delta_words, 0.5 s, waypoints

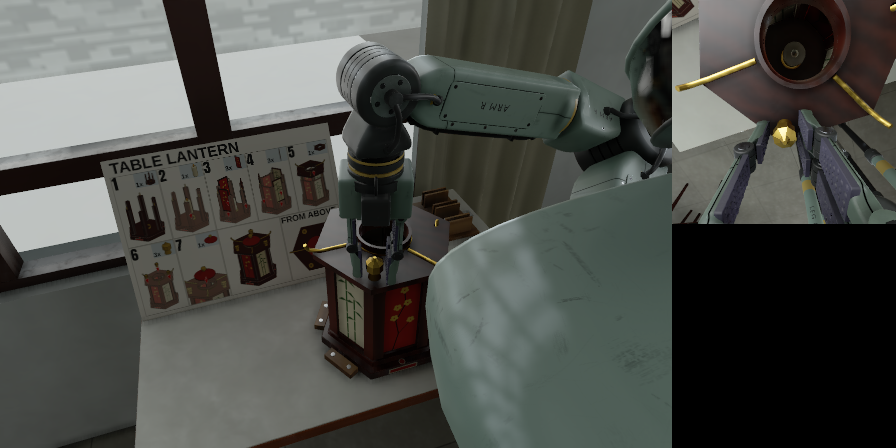R 33 416 441, 0 100 0, 100 0 -5, 31. Base. Camera 653, -3 62 79, 100 4 0

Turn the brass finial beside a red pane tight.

R right 0 ccw 63 B500500500
